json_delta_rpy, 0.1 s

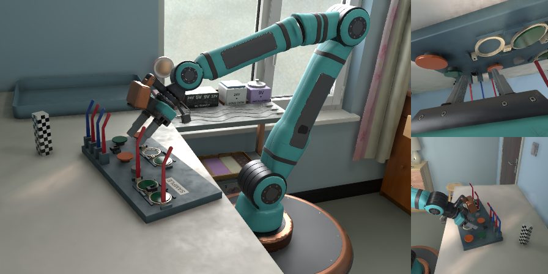R 497 106 66, 67 27 -70, -36 93 1, 55. Camera 545 1182 539, -21 -89 -40, -98 21 4

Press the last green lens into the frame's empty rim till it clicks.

{"arm": {"position": {"x": 7.9, "y": -9.3, "z": -0.4}, "rotation": {"roll": 0.1, "pitch": 0.1, "yaw": -1.2}}}
